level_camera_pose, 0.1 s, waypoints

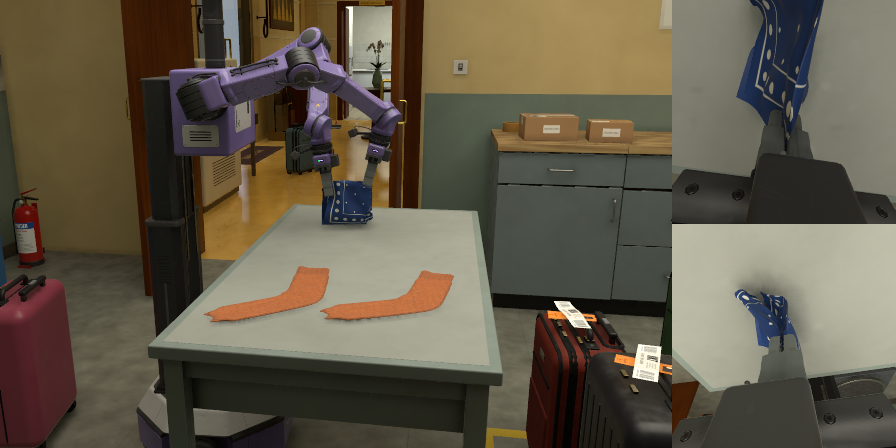R 98 391 1984, -25 97 5, -16 0 -99, 2. L -23 428 2006, 16 99 -3, -16 0 -99, 6. Base. Camera 682, 0 26 97, 100 0 0
R525598746475597505484500401002 L494607752516599497484500401006 B500500500

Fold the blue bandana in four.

R522603733474596505484500401000 L492612739516599497484500401002
